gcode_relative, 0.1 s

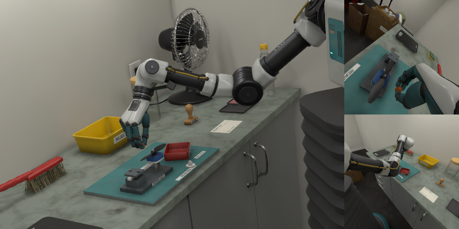R 579 -340 103, 0 -1 -100, 71 71 0, 8, tips 15 33 123, 24 57 125, 7 56 125, -10 43 56, -22 42 51. Base. Camera 709 1344 742, -13 -94 -31, -97 18 -14

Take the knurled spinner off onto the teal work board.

G91 G1 X2.3 Y-3.9 Z-10.0 A0.0 B0.0 C-3.5 S0.0
M100 (thumb) 0.0 1.1 0.0
